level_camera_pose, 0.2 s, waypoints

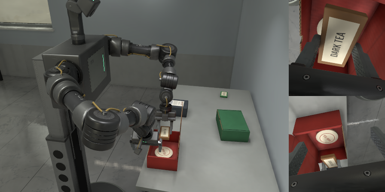R -1 742 913, 5 91 40, -99 0 13, 110. L 100 812 1142, -3 98 -20, 99 0 -14, 55. Base. Camera 935, -1 46 89, 100 2 0
R500686478505591540401500513110 L525703535497598480599500486055 B500500500

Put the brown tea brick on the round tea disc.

R500685478505591541401500513110 L523709526497598479599500485050
